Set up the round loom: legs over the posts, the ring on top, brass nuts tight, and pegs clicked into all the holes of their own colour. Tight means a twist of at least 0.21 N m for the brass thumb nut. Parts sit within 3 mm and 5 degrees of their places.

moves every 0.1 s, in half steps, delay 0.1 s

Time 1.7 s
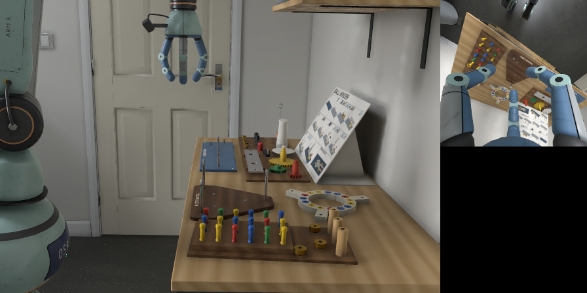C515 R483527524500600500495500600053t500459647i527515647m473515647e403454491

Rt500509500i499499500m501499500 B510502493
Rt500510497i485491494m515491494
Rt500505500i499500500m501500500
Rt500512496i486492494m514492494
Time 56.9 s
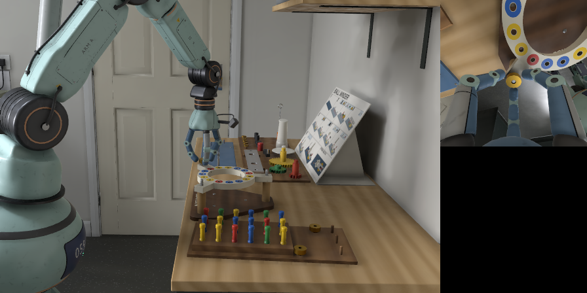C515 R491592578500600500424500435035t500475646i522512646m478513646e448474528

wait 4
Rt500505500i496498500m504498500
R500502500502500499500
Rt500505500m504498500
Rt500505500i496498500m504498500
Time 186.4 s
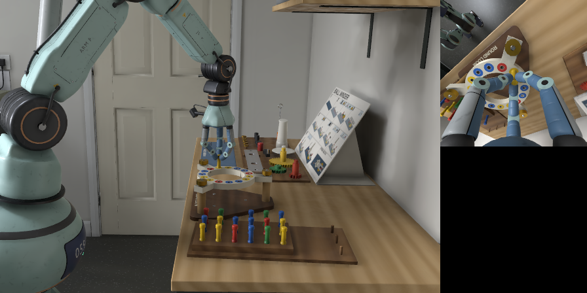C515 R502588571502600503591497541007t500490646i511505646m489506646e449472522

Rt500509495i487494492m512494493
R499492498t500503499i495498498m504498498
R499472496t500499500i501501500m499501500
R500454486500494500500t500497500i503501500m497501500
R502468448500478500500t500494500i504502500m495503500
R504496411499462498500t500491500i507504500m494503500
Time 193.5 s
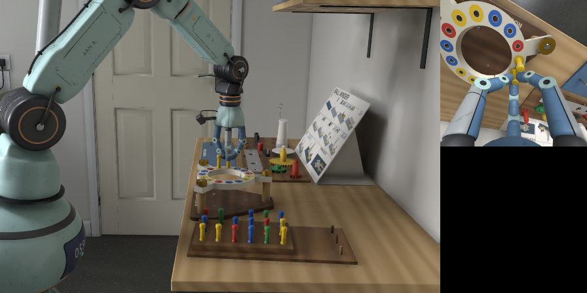C515 R509588571500600504509496599007t500491646i512507646m491506646e454476523

R500496500
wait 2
Rt500506497i492495496m508495496
R500492500t500501500i499500500m500500501
R499474498t500498500i502501500m498501500
R497460488t500496499i503502499m497502499
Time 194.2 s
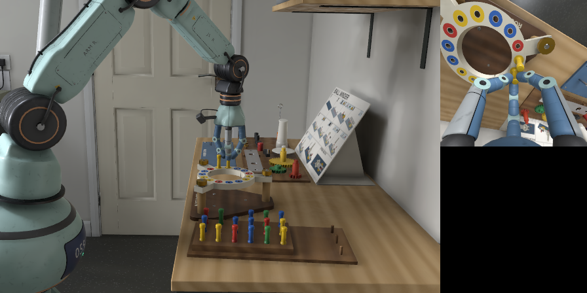C515 R509587571500600503509497600009t500490646i513507646m489506647e454476523

R491472453500498500500t500490500i507504500m494504499
R482496418498496501500i504503500m494504500
R481508402t500493501i503502501m495503501
R479512399497498499500
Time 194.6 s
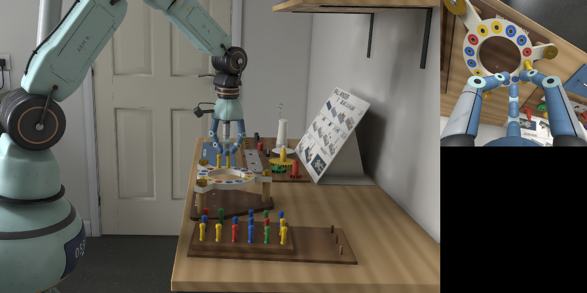C515 R507582562500600503508497600021t500482646i517510646m485509646e449470517

R479514399497496499500
R479514399m499500500
R479514399497498499500
R477514400496498501500
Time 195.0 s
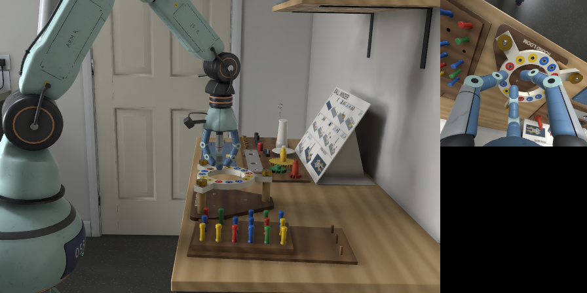C515 R502585539500600503506497600025t500480647i518511647m483511647e444465508

R478514402496496501500
R479518403
R484532417498498501500
R488544438498498501500
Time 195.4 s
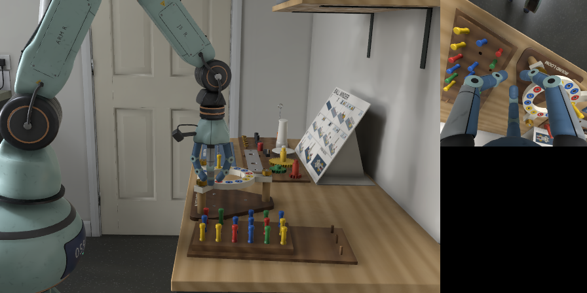C515 R497588517500600501504499600026t500480647i518511647m482510647e440463500

R494548466
R497542488
R499526498
hold
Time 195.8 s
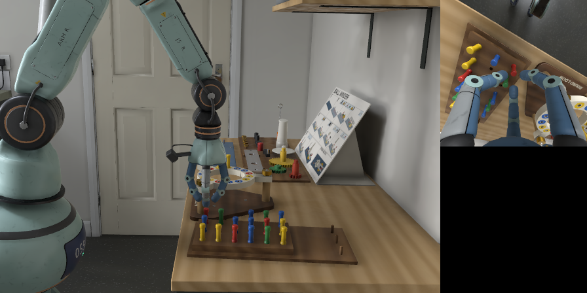C515 R495598509500600501503499600026t500480647i518511647m482510647e445465499

hold
hold
hold
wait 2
R498510501499500498500t500505500i496497500m504497500
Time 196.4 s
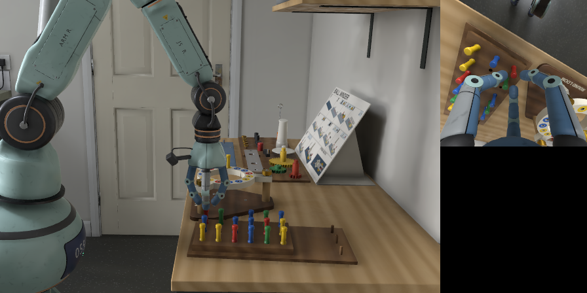C515 R495599509500600500503500600026t500480647i518511647m482510647e446466499

R498520501
R500522500t500505500i496497500m504497500
R500518500t500505500i495498500m505498500
R500510500t500505500i495498500m505498500
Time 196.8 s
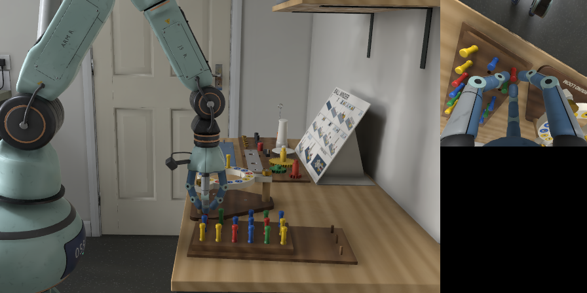C515 R495602509500600500503500600017t500484647i515508647m485508647e448467500

Rt500505500i495498500m505498500
R500500500t500505500i495497500m505497500
R500496500t500504498i495497497m505497497
R500476500t500508495i489494493m511493493
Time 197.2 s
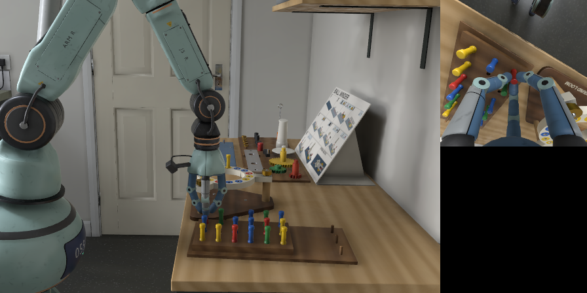C515 R495604509500600500503500600010t500488648i512507648m489507648e449468500

R501450502t500513492i484490488m517490488
R498422508500502500500i484490489
R499404520500506500500
R500414550500518500500i484491490
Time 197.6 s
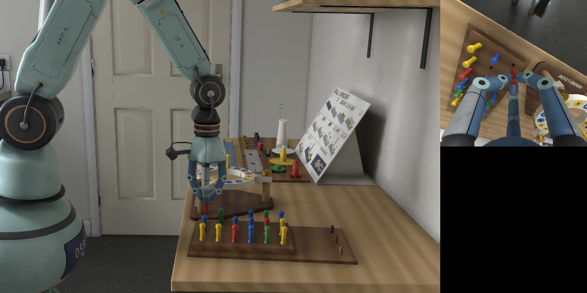C515 R495593509501600500503500600007t500489646i510506646m490506646e441463499

R502438583500528500500
R502460602501534502500
R502470609501536502500
R501476610501538502500
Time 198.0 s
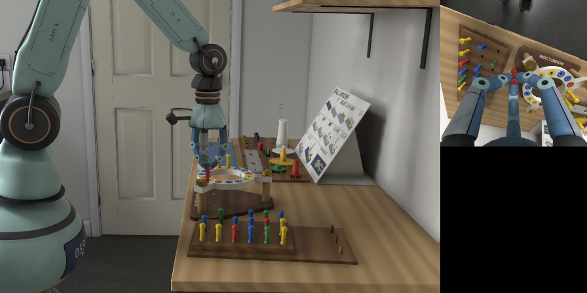C515 R496578525501600500522500598007t500489646i510506646m490506646e433460501

R499478611503538501500
R502476612503538501500
R501482610501536502500
R500508601501534502500
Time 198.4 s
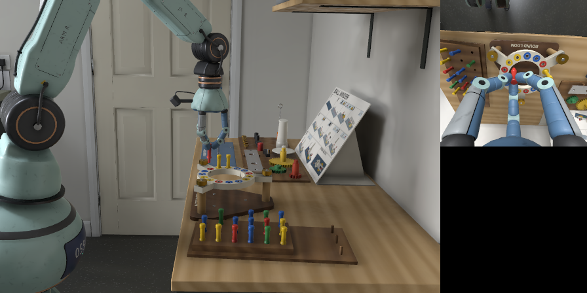C515 R496573549500600500549500587007t500489646i510506646m490506646e436462508

R500536584502530499500
R503550551502518499500
R500550519
R501530502
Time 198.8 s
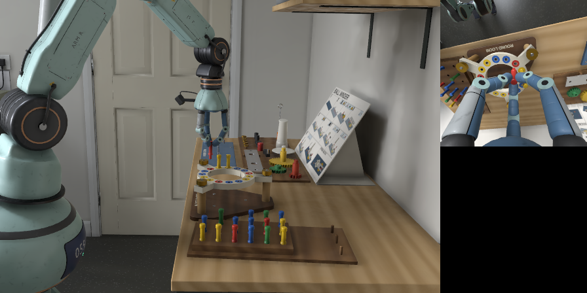C515 R496578567500600499566501575007t500489646i510506646m490506646e443467518

hold
R499502498
hold
hold
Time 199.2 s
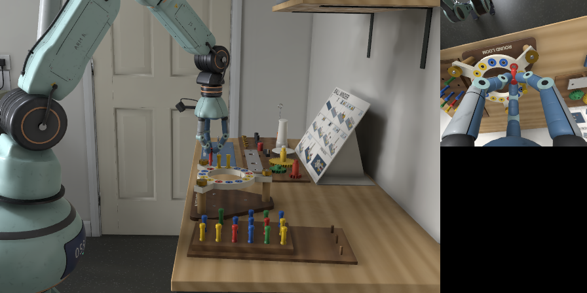C515 R496582567500600500566500575007t500489646i510506646m490506646e445468519

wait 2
R500506500502500499500
R500514500
R500516500502500499500
R500516500
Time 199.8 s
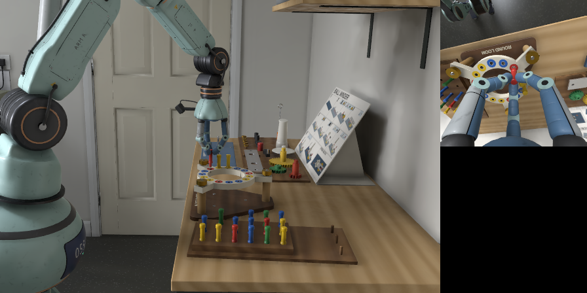C515 R496583567500600501566499575007t500489646i510506646m490506646e445469519

R500518500
R500520500
R500526500i485491490m516492490
R500526500
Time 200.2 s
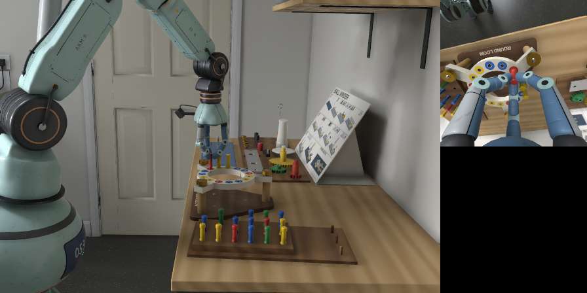C515 R496587567501600501566499575007t500489646i510506646m490506646e446470520

hold
hold
R500504500
R500494500
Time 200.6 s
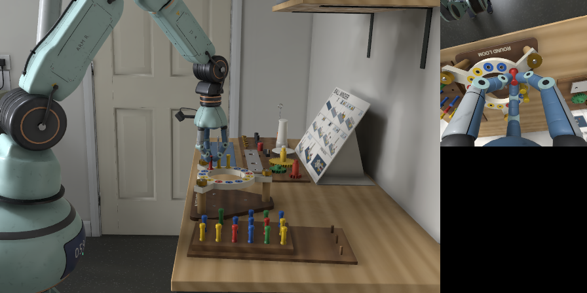C515 R496588567501600501566498575007t500490646i511506645m490506645e447470521

R500494500
hold
hold
R500496500t500506497i492495496m508495496
R500492500t500499500i499500500m501500500
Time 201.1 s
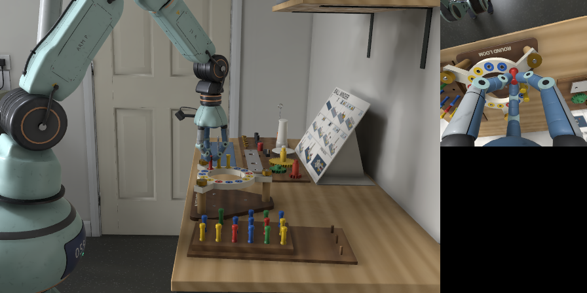C515 R496588567501600501566499575007t500489646i511506646m490506646e447470520

R501474497t500498500i502501500m498501500
R503458491500502500500t500496500i503502500m497502500
R517470460500508500500t500492500i506504500m493504500
R532492429500516500500i505503500
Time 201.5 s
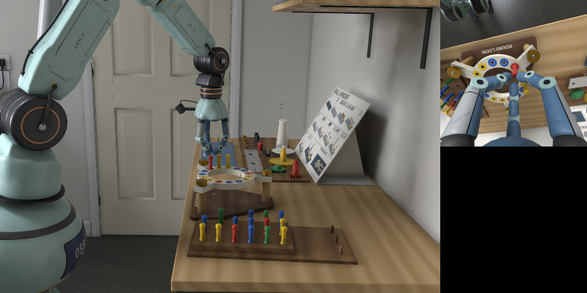C515 R496583567501600501566499575011t500487646i512507646m489507646e444468519

R541510413500518500500
R540518409498518501500t500498500i502501500
R540520409498520501500t500499500
R540522409498520501500m499500500
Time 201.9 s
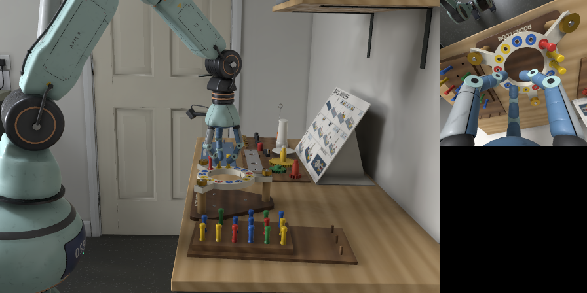C515 R505584546500600501576499565024t500480646i517510646m483510646e446467512

R540522409498518501500
R542522407499518498500
R540522409499520498500
R540522409498520501500
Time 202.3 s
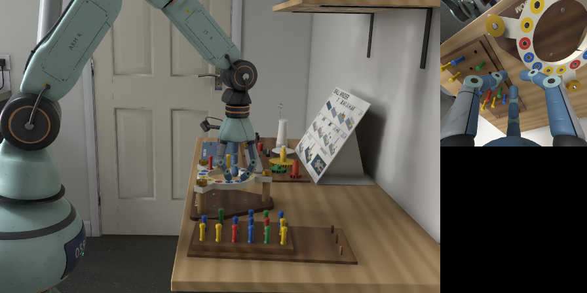C515 R514589526500600501585499553025t500480646i518510646m482510646e451469506

R538524412498518501500
R535530422499516498500
R523536451499510498500
R509538482
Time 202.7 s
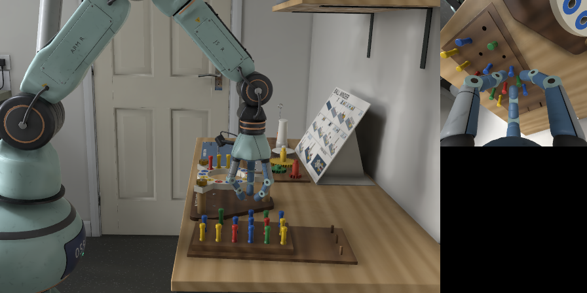C515 R522595508500600501591500541025t500480646i518510646m482510646e457473500

R501524497
R500508500
hold
hold
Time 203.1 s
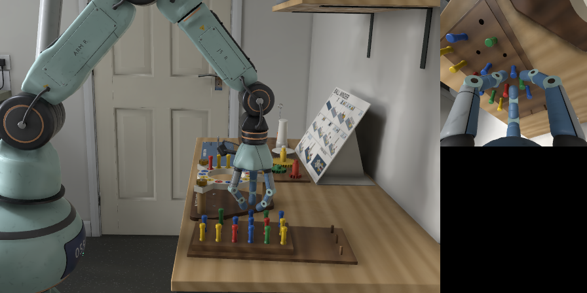C515 R522599507500600501591500541025t500480646i518510646m482510646e461476499

hold
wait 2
R498516501t500504500i496498500m504498500
R497530502
R498524501t500504500i496498500m504498500
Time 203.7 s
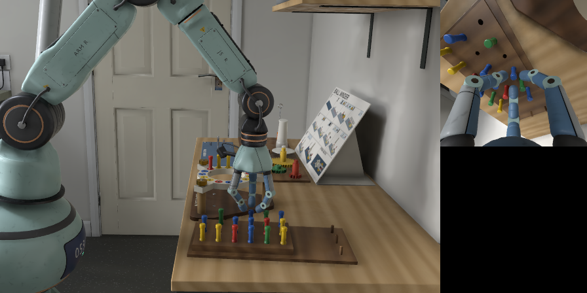C515 R522602507500600500591500541022t500481646i517510646m483510647e461476499

Rt500504500i496498500m504498500
Rt500504500i496498500m504498500
Rt500504500i496497500m504497500
Rt500504500i496497500m504497500
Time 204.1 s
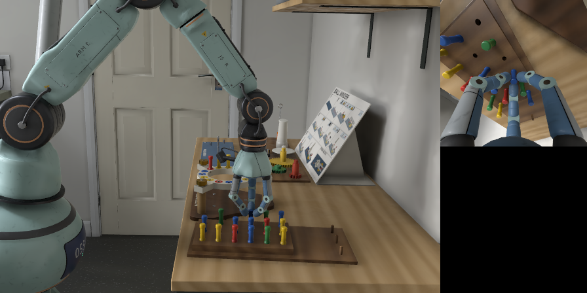C515 R522603507500600500591500541012t500486646i512507647m488507647e463477499

R500496500i498499500m500499500
R500476500t500504498i494497497m506497497
R501454504t500509495i488493492m513493492
R498432526t500512493i484490489m517490489
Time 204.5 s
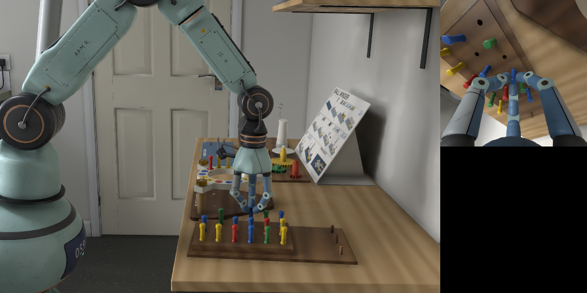C515 R522600507500600500591500541009t500488647i511507647m489506647e462476499

R494424552
R490438579m516491490
R489458599i486491491
R490468605
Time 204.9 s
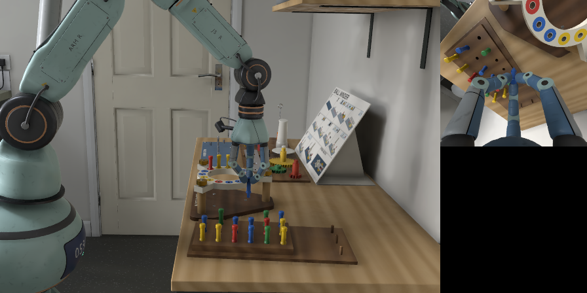C515 R521586521500600500591500541007t500489646i510506646m490506646e454471502

R489470603
R487470604500502500500
R487470604
R489470606
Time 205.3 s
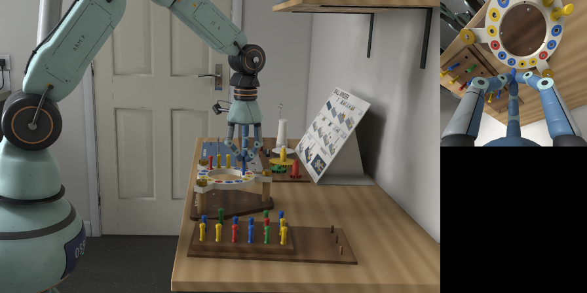C515 R518579544500600499591500540007t500489646i510506646m490506646e452470510

R489474603
R490494593
R491516580
R494534549
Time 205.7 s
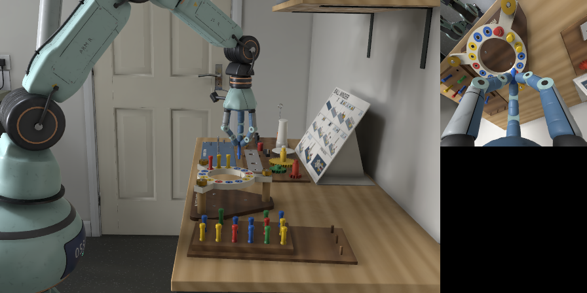C515 R516576565500600499591500540007t500489646i510506646m490506646e452473519

R498540518
R499526503
hold
hold
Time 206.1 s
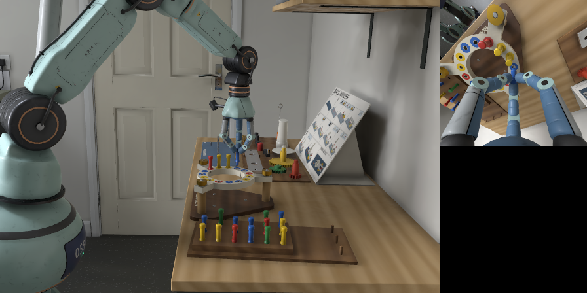C515 R515582570500600500591500540007t500489646i510506646m490506646e455477524

hold
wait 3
R502510499501500502500
R502518499
R500524500
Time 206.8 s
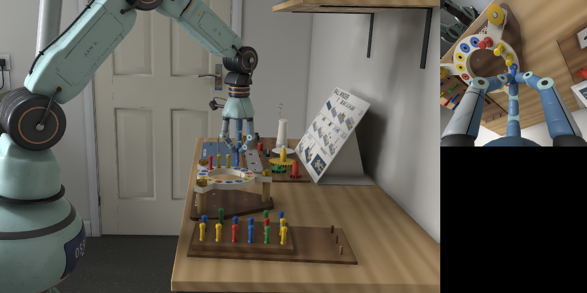C515 R515583570500600500591500540007t500489646i510506646m490506646e456477523

R498524501
R500526500
R500528500
R500524500
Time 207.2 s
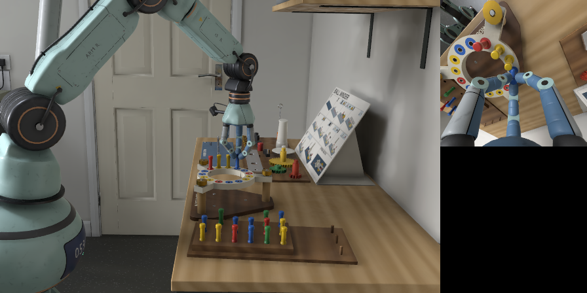C515 R516586570500600501591500540007t500489646i510506646m490506646e457479524

hold
R500506500
R500496500
R500496500
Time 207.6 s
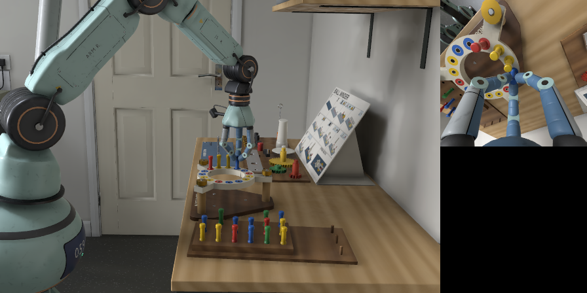C515 R516588570500600501591500540007t500488646i510506645m490505646e457479525

hold
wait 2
R500496500t500509495i489494493m512493493
R500492500t500503499i496498498m504498498
R501474497t500499500i501500500m499500500
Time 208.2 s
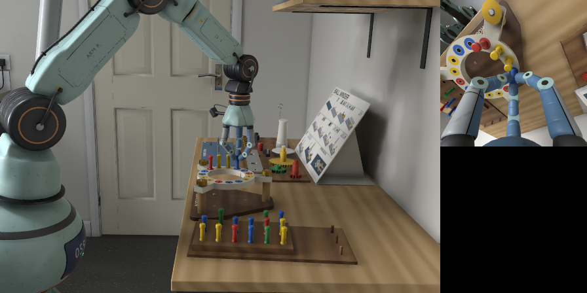C515 R516587570499600500591500540008t500488646i510506646m490506646e457479524

R505458489t500497500i503501500m497502500
R517468457500498500500t500495500i505503500m495503500
R530494425t500493501i507504501m493504501
R537510408t500494501
